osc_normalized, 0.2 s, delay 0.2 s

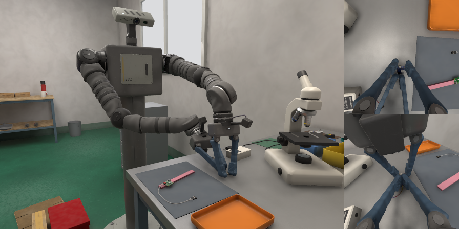R 722 83 838, 92 -10 -38, -11 -99 0, 0. L 757 76 838, 24 -6 -97, -7 -100 4, 21. Camera 1241 -382 1150, -87 46 -19, 47 88 0

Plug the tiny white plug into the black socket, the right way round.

[0.000, 0.000, 0.000, 0.000, 0.000, 0.000, 1.00, -0.038, 0.003, -0.007, 0.000, 0.000, 0.000, 0.80]
